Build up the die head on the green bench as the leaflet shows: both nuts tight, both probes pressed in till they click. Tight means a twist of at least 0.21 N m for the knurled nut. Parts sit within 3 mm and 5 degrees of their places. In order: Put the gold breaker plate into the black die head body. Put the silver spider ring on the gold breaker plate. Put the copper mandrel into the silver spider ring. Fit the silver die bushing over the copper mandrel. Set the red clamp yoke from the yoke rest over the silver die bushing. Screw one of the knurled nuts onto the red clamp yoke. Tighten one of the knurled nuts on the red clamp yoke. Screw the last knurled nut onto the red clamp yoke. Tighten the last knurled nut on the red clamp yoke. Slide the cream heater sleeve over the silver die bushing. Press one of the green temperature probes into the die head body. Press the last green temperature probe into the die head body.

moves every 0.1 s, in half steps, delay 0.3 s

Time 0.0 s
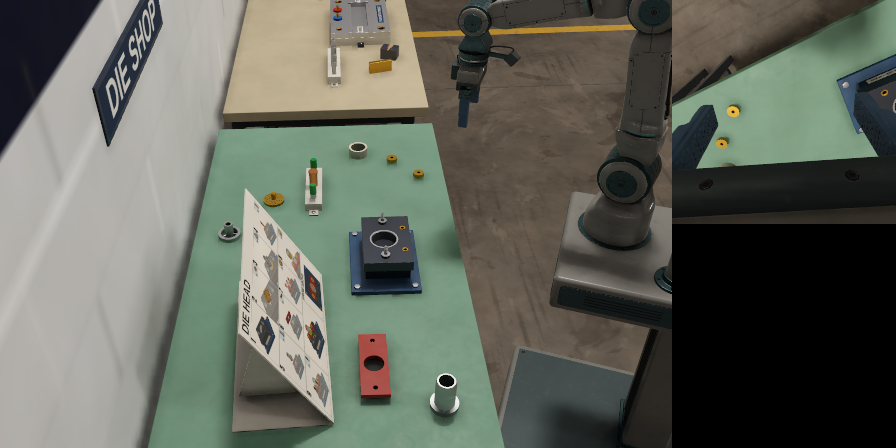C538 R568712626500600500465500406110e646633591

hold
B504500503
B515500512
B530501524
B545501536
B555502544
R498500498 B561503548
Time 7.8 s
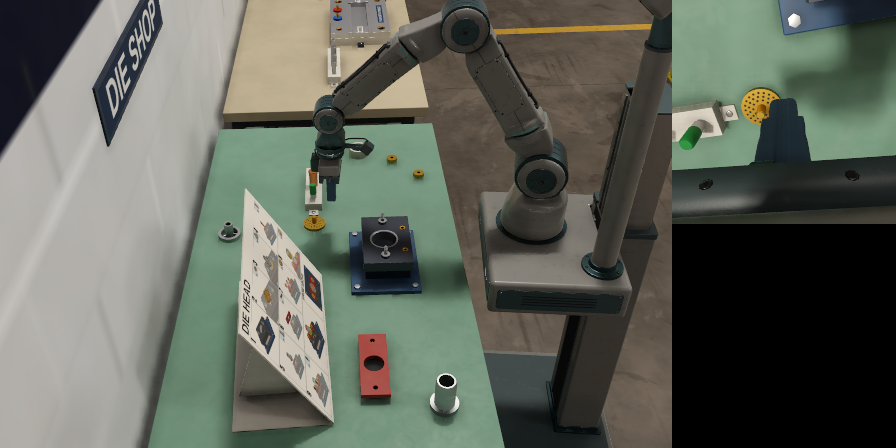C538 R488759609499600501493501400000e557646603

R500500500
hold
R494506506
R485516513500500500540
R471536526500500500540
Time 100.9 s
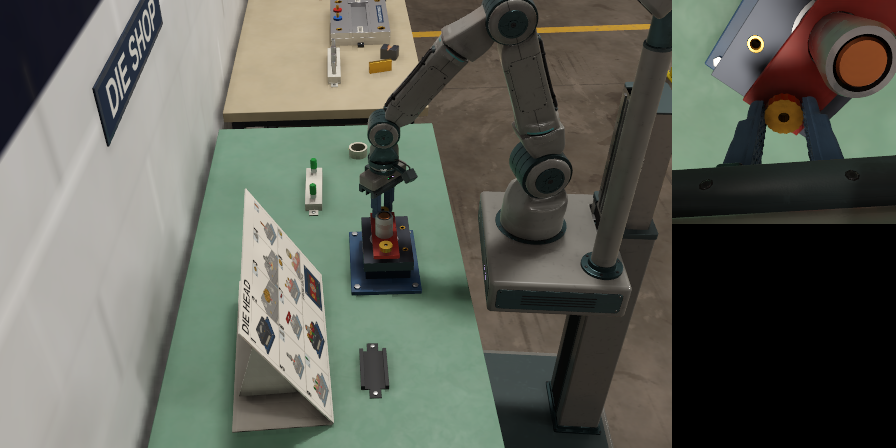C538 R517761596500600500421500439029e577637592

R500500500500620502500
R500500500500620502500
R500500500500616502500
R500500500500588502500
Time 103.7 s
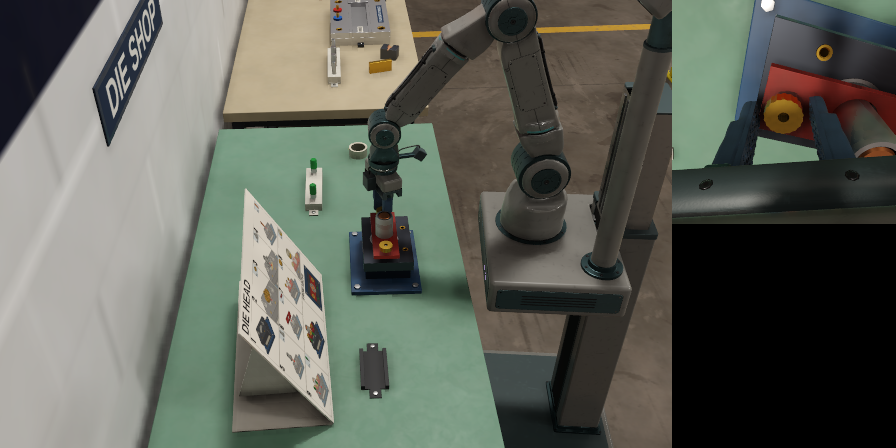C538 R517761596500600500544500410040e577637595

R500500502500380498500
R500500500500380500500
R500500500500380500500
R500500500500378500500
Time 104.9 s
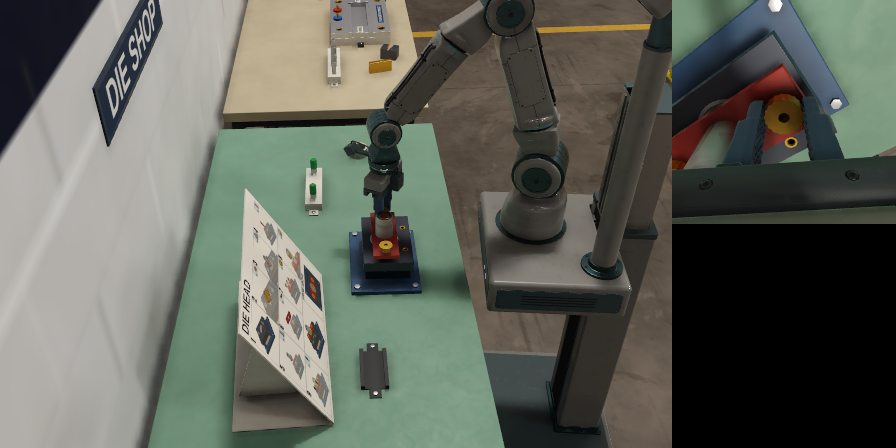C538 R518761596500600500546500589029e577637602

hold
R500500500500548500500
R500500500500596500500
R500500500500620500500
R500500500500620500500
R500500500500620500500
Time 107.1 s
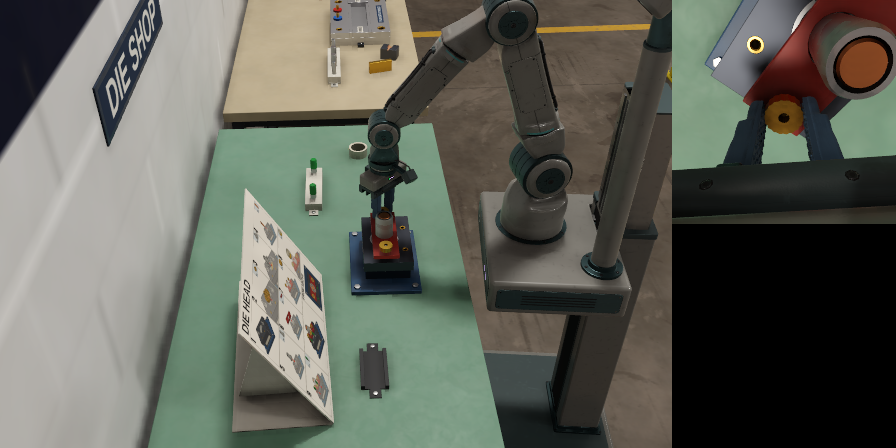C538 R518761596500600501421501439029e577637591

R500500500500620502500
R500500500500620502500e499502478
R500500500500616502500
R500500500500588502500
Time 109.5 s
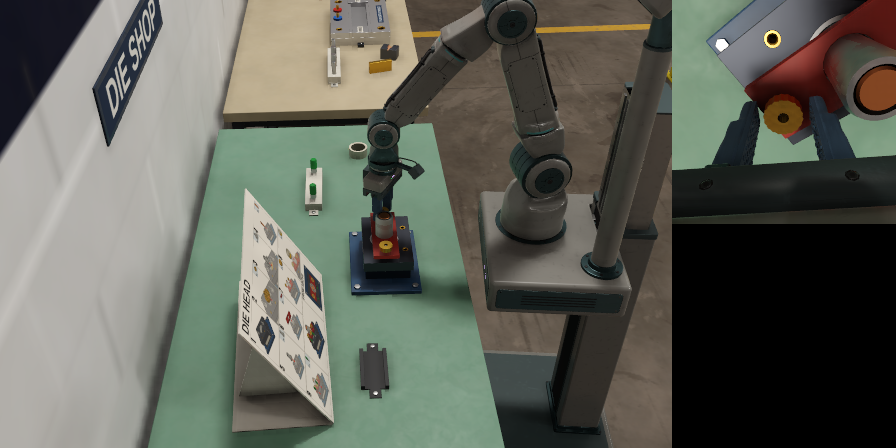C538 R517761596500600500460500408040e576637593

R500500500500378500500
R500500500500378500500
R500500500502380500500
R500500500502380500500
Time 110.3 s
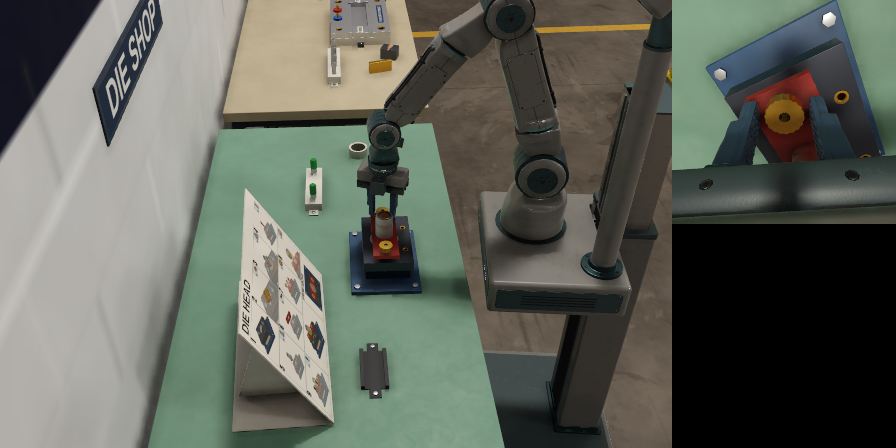C538 R517761596500600501597500476040e576637598

R500500500500384500500
R500500500500412500500
R500498500500444500460
R500498500500474500500
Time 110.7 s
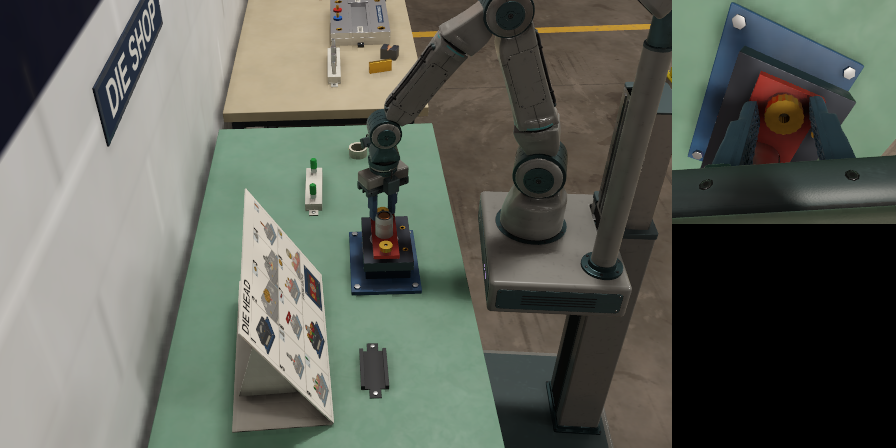C538 R518761596500600500581500558040e576637600

R500500500
hold
hold
hold
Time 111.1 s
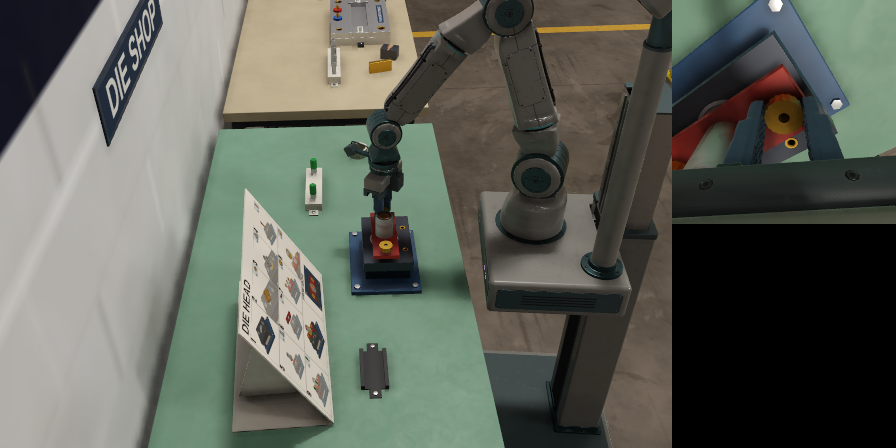C538 R518761596500600500547500588029e576637602

R500500500500548500500
R500500500500596500500
R500500500500620500500
R500500500500620500500
R500500500500620500500
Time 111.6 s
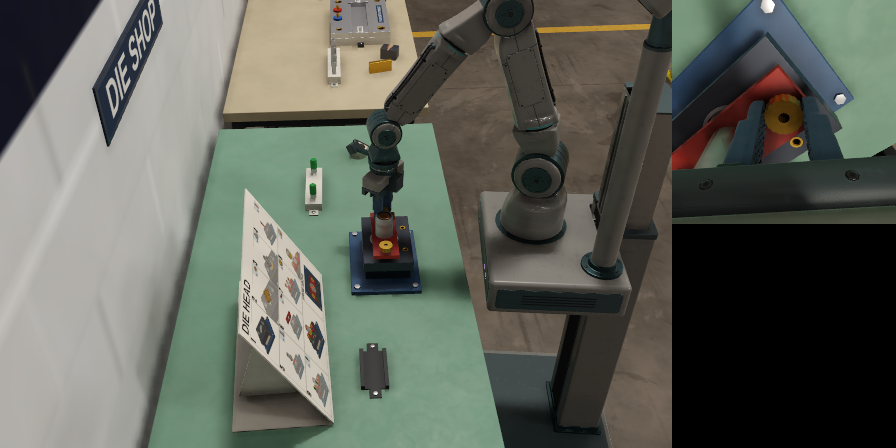C538 R518761596500600500565500576029e576637602

R500500500500622500500
R500500500500622500500
R500500500500620502500
R500500500500620502500
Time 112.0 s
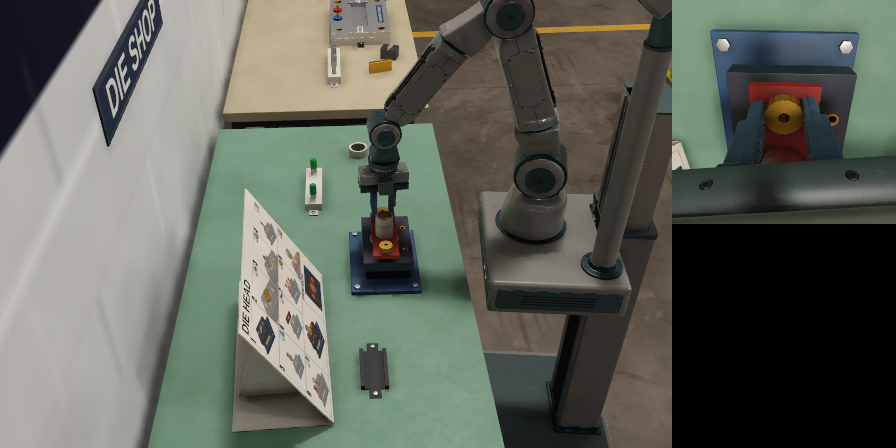C538 R518761596500600500599500490029e576637598

R500500500500622500500
R500500500500622500500
R500500500500620502500
R500500500500620502500
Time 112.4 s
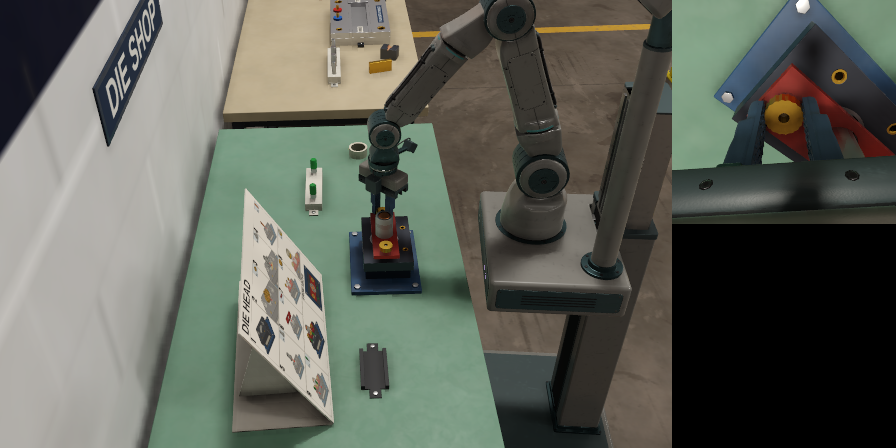C538 R518761596500600500565500424029e576637596

R500500500500622500500
R500500500498622500500
R500500500498620502500
R500500500500620502500
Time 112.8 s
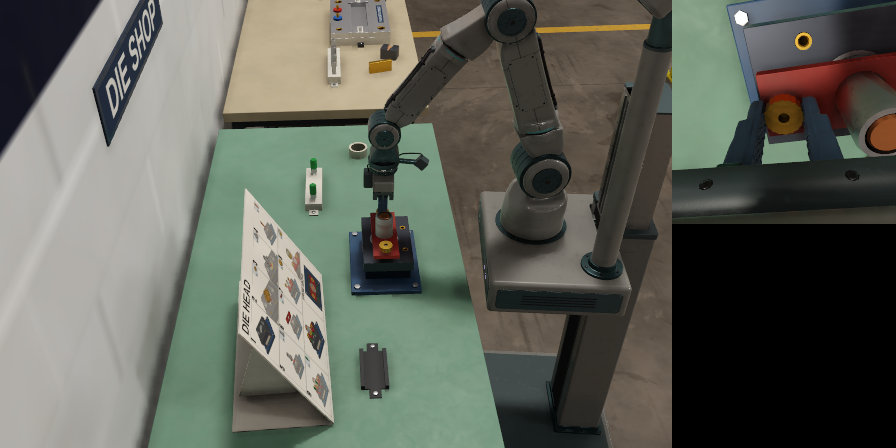C538 R518761596500600500484500401029e576637594

R500500500500622502500
R500500500498622502500
R500500500498622502500
R500500500500620502500
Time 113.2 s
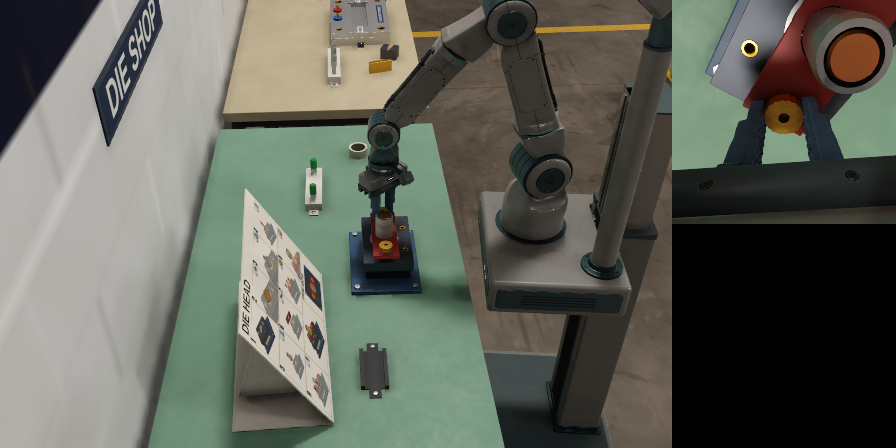C538 R518761596500600501409501458029e576637591

R500500500500620502500
R500500500500620502500e501502478
R500500500500616502500
R500500500500588500500
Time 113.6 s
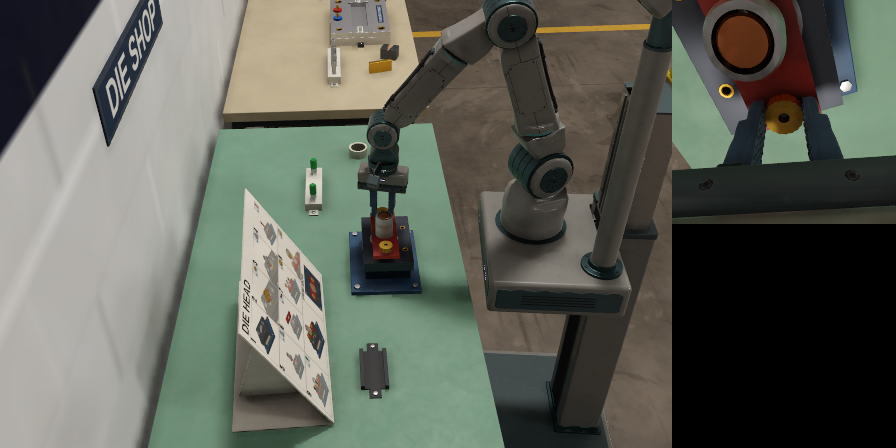C538 R518761596500600500405500531029e576637589

R500500500500556500512
R500500500500528500500
hold
hold
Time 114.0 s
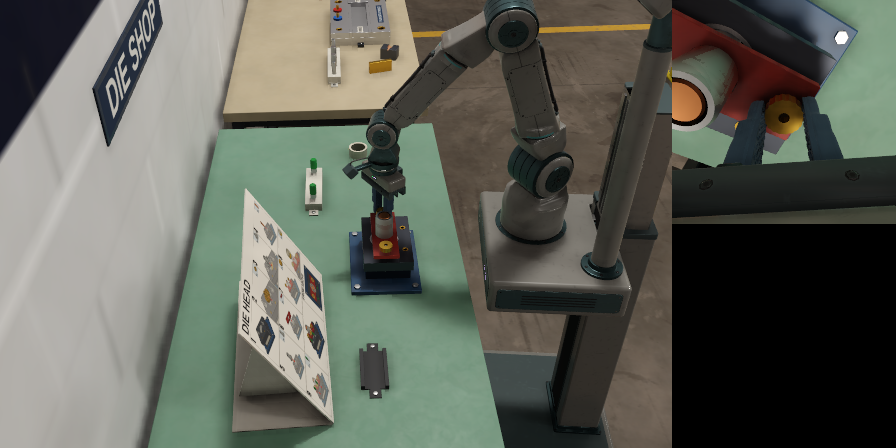C538 R518761596500600500452500588040e576638585

R500500500500490500500
R500500500500450500500
R500500500500408500500
R500500502500384500500
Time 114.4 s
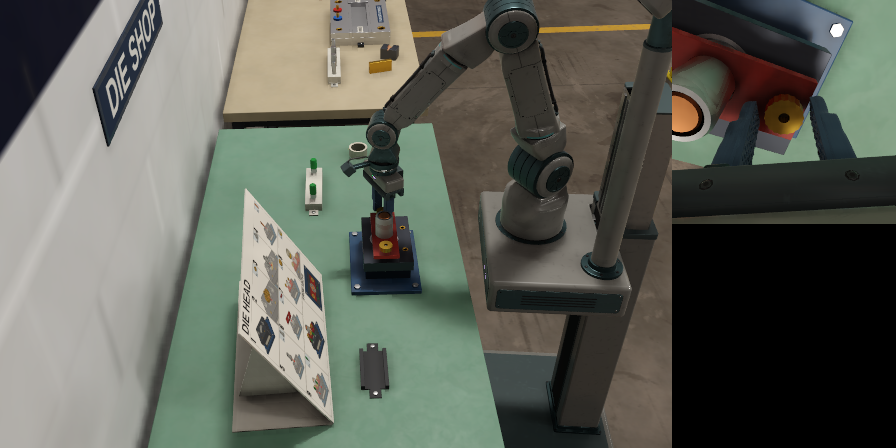C538 R518761596500600500456500590041e576638584

R500500500500380500500
R500500500500380500500
R500498500500380500500
R500498500502378500500
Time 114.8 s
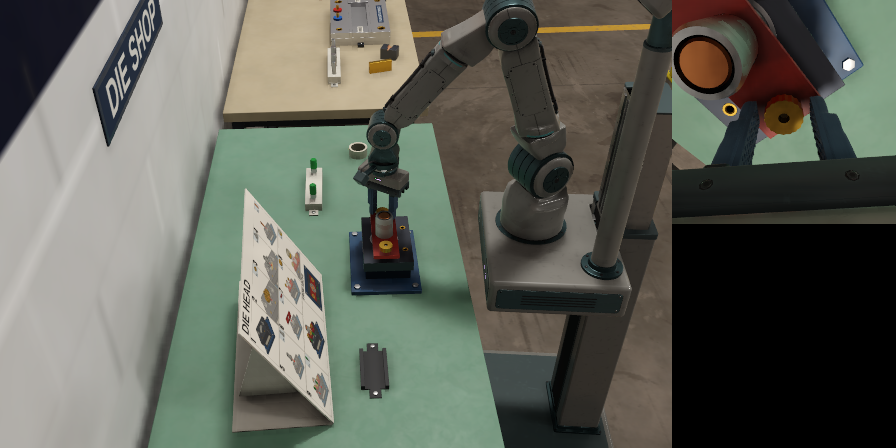C538 R518761596500600500410500544041e576637587

R500500500502378500500
R500500500500380498500
R500500500500380498500
R500500500500380500500
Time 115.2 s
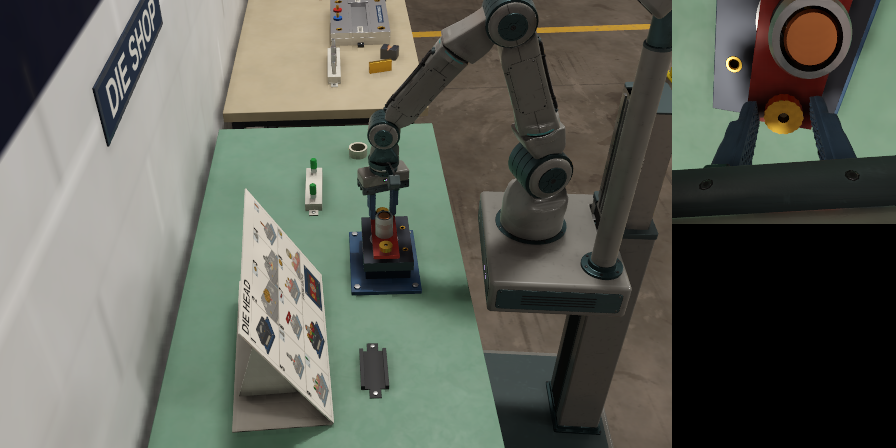C538 R518761596500600500408500460041e576637590

R500500500500378500500
R500500502500378500500
R500500500500380500500
R502500500502380500500
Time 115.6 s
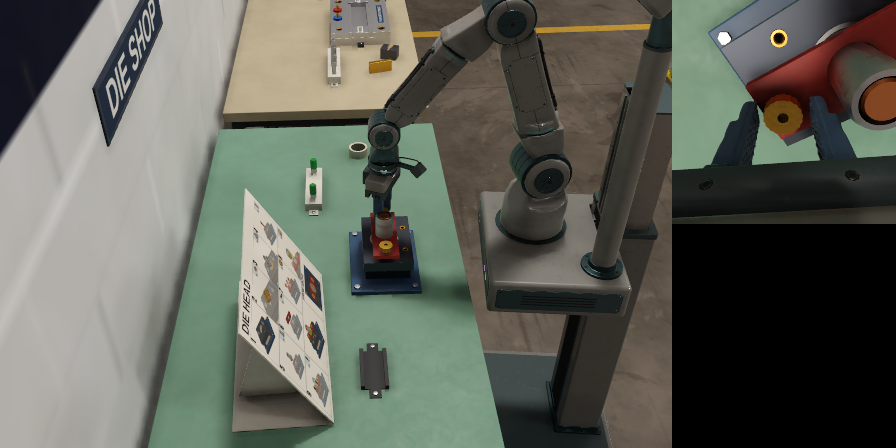C538 R518761596500600500470500405041e576637593

R500500500502378500500
R500500500500378498500
R500500500500380498500
R500500500500380500500
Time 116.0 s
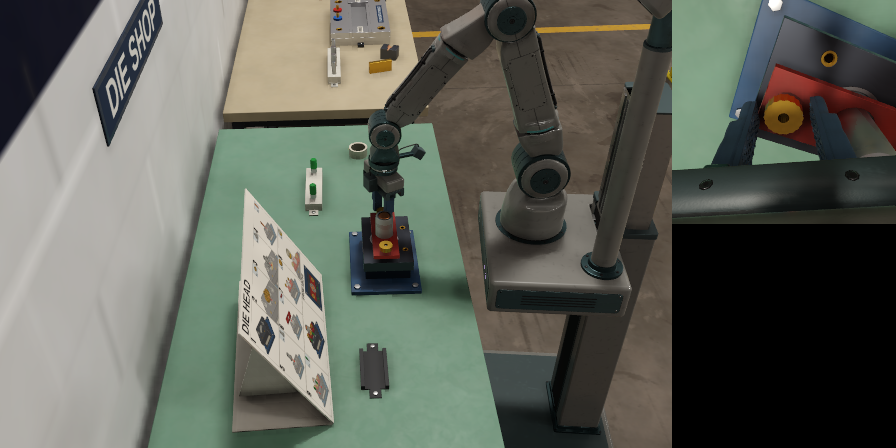C538 R518761596500600500554500416041e576637595

R500500500500380500500
R500500502500380500500
R500500502500378500500
R500500500500378500500
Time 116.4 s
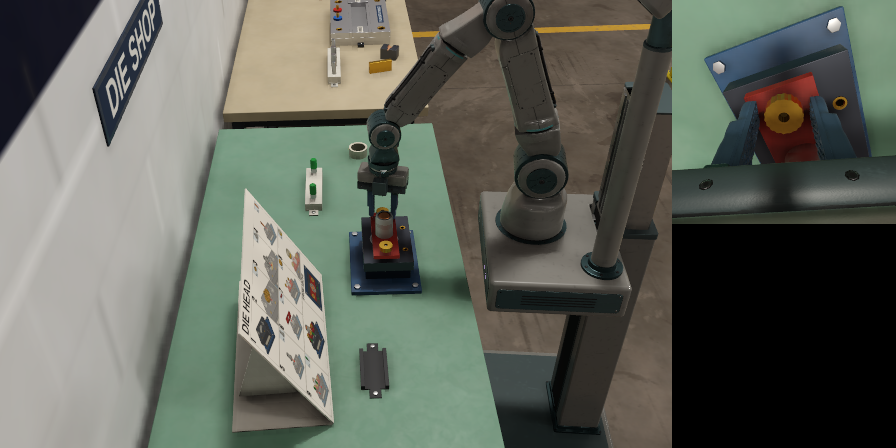C538 R518761596500600500599500486041e576637598

R500500498500384500500
R500500500500412500500
R500500500500444500460
R500500500500474502500
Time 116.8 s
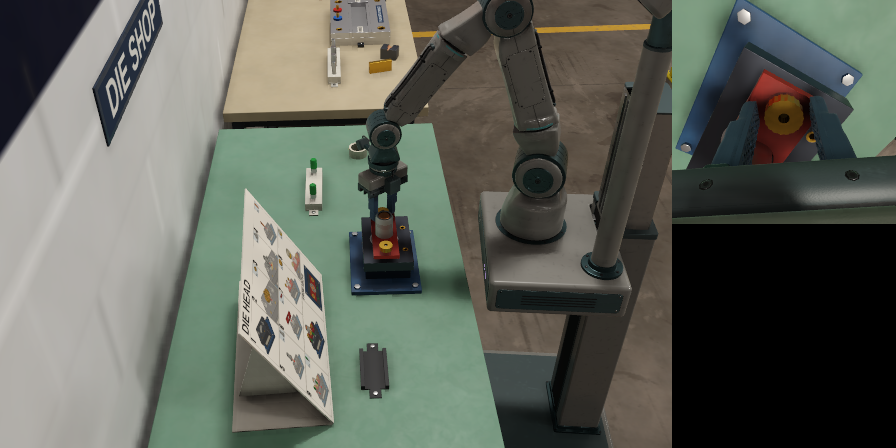C538 R517761596501600500567500574041e576637601

hold
R500500500500500500500
hold
hold
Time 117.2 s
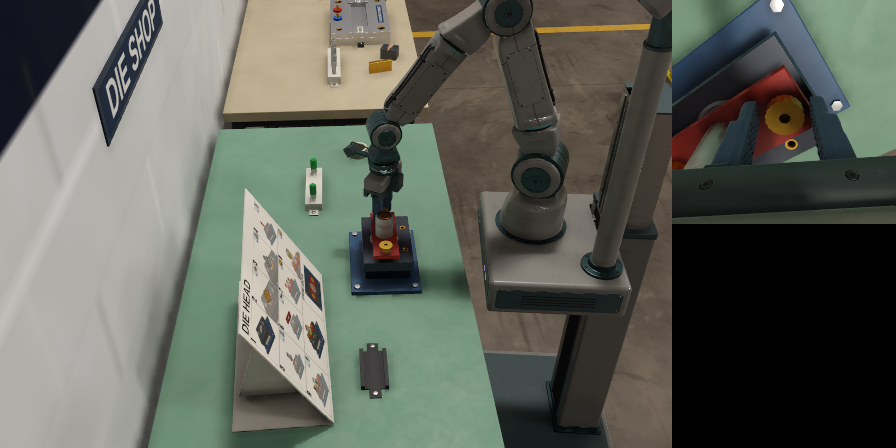C538 R517761596500600500546500589041e576637602

R500500500
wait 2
R500500500500548500500
R500500500500596500500
R500500500500620500500
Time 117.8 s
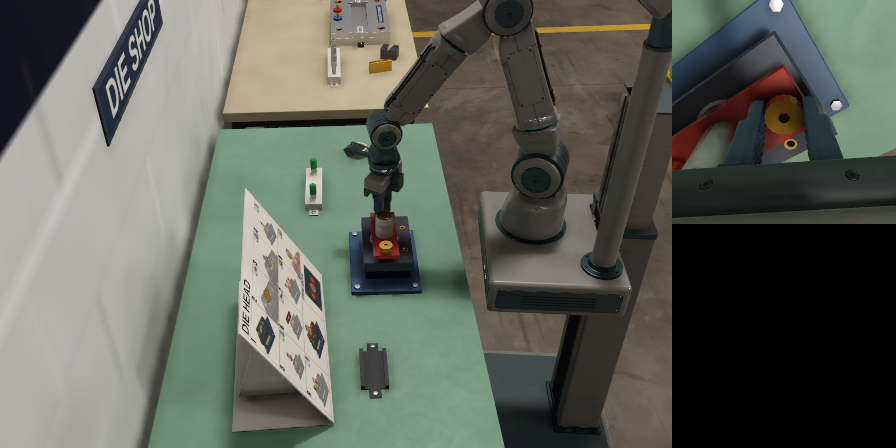C538 R518761596500600500546500589028e576637602

R500500500500620500500
R500500500500620500500
R500500500500622502500
R500500500500622502500
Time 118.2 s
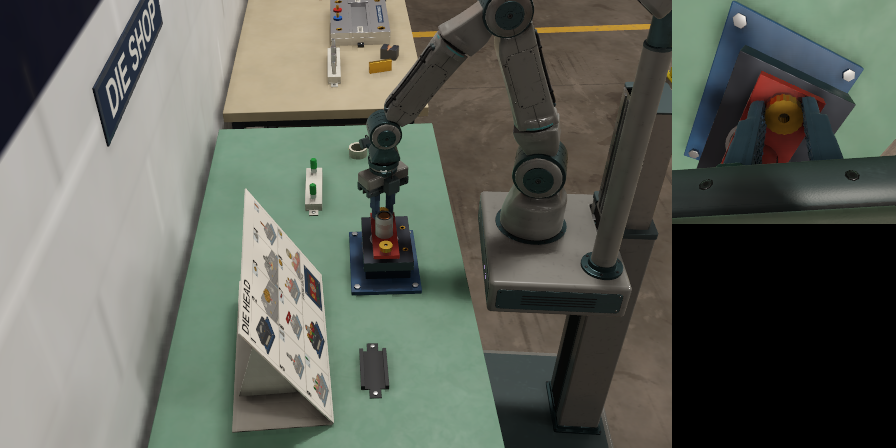C538 R518761596500600500591500542028e576637600

R500500500500620502500
R500500500500620502500
R500500500500622502500
R500500500500622502500
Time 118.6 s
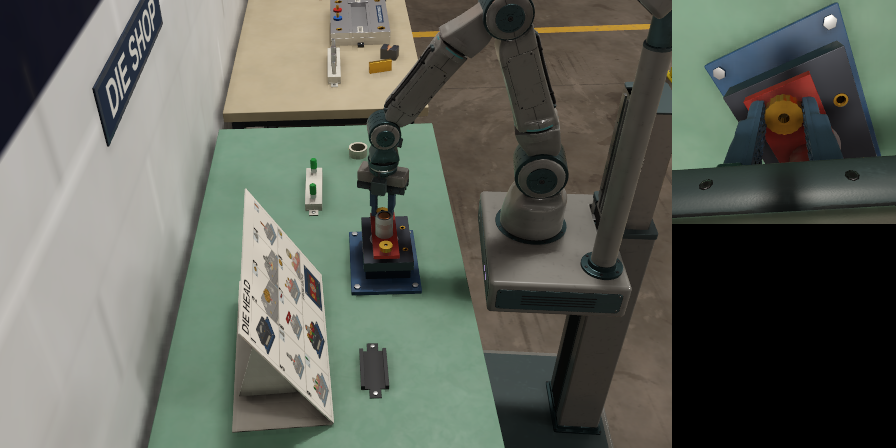C538 R518761596500600500591500458028e576637598

R500500500500622502500
R500500500500620502500
R500500500500620500500
R500500500500620500500
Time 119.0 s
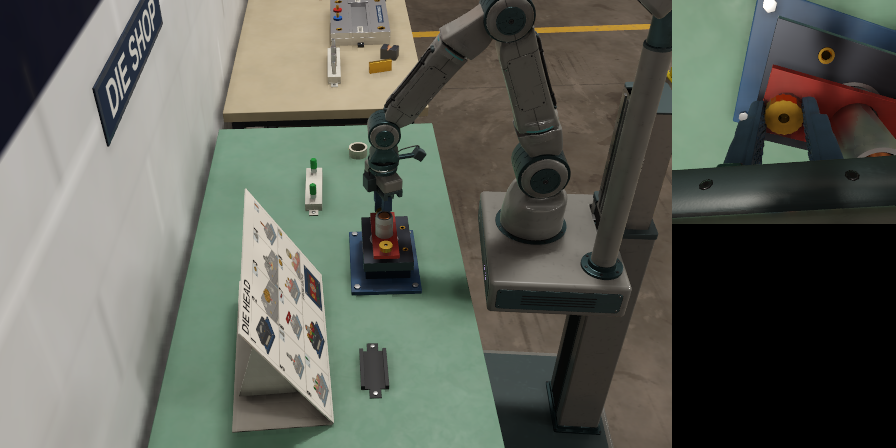C538 R518761596500600500527500404028e576637595

R500500500500622500500
R500500500498622502500
R500500500498622502500
R500500500500620502500
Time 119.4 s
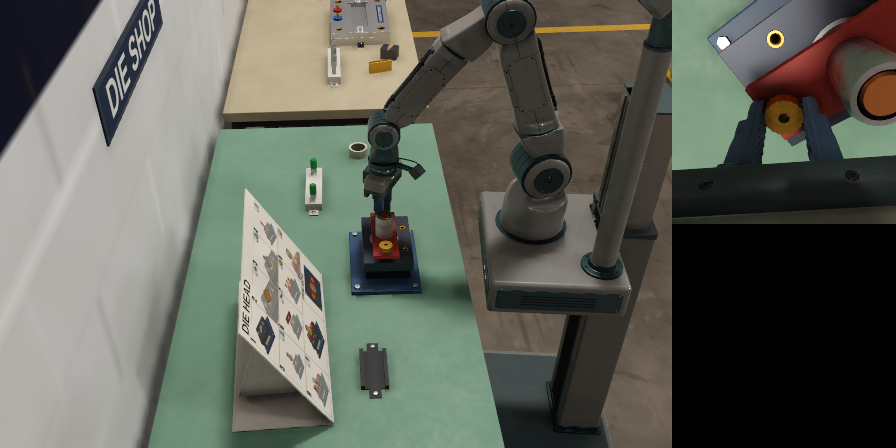C538 R518762596500600500444501417028e576637593

R500500500500620502500
R500500500500622502500
R500500500500622502500
R500500500500620502500e501502478
